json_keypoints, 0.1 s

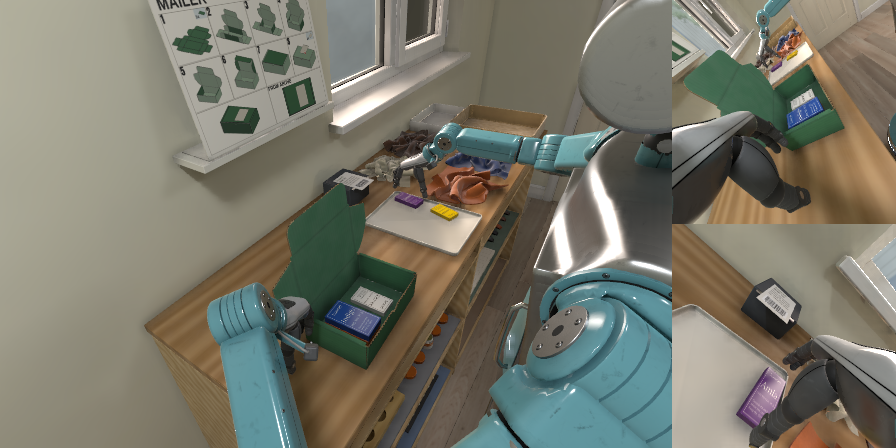R 575 -494 56, 1 0 -100, 99 -13 1, 96, tips 15 -9 124, 21 101 126, 4 103 125. L 449 211 130, -1 0 -100, -37 93 0, 65, tips 15 -6 124, 21 -87 126, 4 -87 126. Base. Camera 130 499 686, 49 -65 -58, -82 -57 -6
{"right": {"points": [574.0, -494.0, 176.1, 517.3, -486.5, 55.7, 632.3, -501.7, 56.5], "thumb": [15.2, -9.2, 124.0], "index": [21.2, 101.4, 125.7], "middle": [3.8, 103.0, 125.3]}, "left": {"points": [450.0, 211.1, 249.5, 433.5, 250.8, 129.6, 465.2, 171.5, 129.4], "thumb": [14.8, -6.4, 124.1], "index": [21.2, -87.0, 125.6], "middle": [4.1, -86.7, 125.7]}, "base": [0.0, 0.0, 0.000]}

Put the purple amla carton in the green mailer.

{"right": {"points": [574.9, -491.9, 162.2, 517.2, -483.3, 42.4, 631.9, -500.5, 42.0], "thumb": [15.6, -9.0, 124.3], "index": [21.3, 103.4, 125.5], "middle": [3.9, 103.0, 125.2]}, "left": {"points": [450.2, 211.0, 249.6, 433.7, 250.7, 129.7, 465.4, 171.2, 129.5], "thumb": [14.9, -6.5, 124.1], "index": [21.2, -86.9, 125.6], "middle": [4.1, -86.2, 125.4]}, "base": [-0.1, 0.0, 0.000]}
